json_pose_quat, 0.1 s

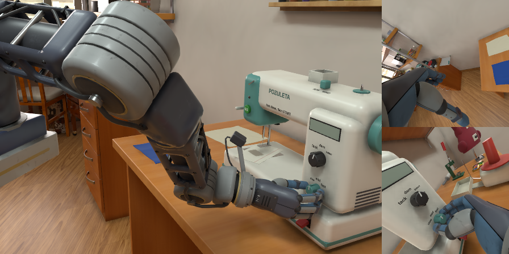R 391 -700 863, 77 -62 -13, -64 -76 -15, 19, tips 12 23 104, 18 56 105, 3 52 105, -11 49 102. L 630 -64 1251, 0 0 -100, -100 0 0, 81, tips 13 10 103, 18 -89 104, 3 -89 105, -11 -90 102. Camera -261 -678 1185, 90 30 -31, 31 -95 0
{"right": {"position": [0.391, -0.700, 0.863], "rotation": [0.173, 0.687, -0.303, 0.638], "gripper": 0.019, "thumb": [0.012, 0.023, 0.104], "index": [0.018, 0.056, 0.105], "middle": [0.003, 0.052, 0.105], "ring": [-0.011, 0.049, 0.102]}, "left": {"position": [0.630, -0.064, 1.251], "rotation": [0.000, 0.707, -0.707, -0.001], "gripper": 0.081, "thumb": [0.013, 0.010, 0.103], "index": [0.018, -0.089, 0.104], "middle": [0.003, -0.089, 0.105], "ring": [-0.011, -0.090, 0.102]}}

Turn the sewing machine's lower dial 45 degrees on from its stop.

{"right": {"position": [0.391, -0.701, 0.864], "rotation": [0.174, 0.688, -0.302, 0.637], "gripper": 0.061, "thumb": [0.013, 0.000, 0.104], "index": [0.018, 0.082, 0.104], "middle": [0.003, 0.079, 0.104], "ring": [-0.011, 0.075, 0.103]}}
